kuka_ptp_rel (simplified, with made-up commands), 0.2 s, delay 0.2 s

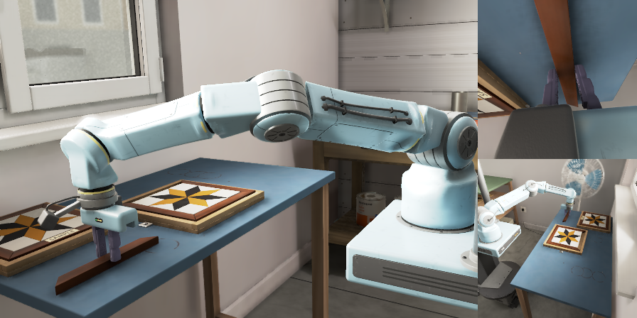R joints -66 72 -56 53 28 91 86, 531 498 805, 0 0 -100, -100 0 0, 25. Torso joints 441. Camera -136 1040 1146, 54 -81 -22, -83 -55 -4

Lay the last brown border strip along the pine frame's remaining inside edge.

GRIP(18.1)
